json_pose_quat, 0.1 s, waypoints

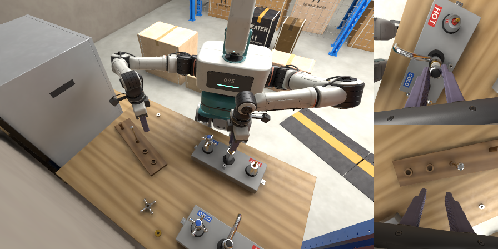R 385 -337 188, 0 1 -100, -81 -58 0, 41. L 380 71 170, 0 0 -100, 96 28 0, 26. Base. Camera 859 17 870, -60 -19 -78, -27 96 -3
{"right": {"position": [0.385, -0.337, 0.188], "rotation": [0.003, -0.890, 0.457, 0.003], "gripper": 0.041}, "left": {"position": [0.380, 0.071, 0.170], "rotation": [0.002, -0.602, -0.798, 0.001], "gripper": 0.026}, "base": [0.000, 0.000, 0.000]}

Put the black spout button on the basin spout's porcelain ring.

{"right": {"position": [0.385, -0.388, 0.185], "rotation": [0.000, -0.889, 0.457, 0.003]}, "left": {"rotation": [0.001, -0.602, -0.798, 0.001], "gripper": 0.016}}
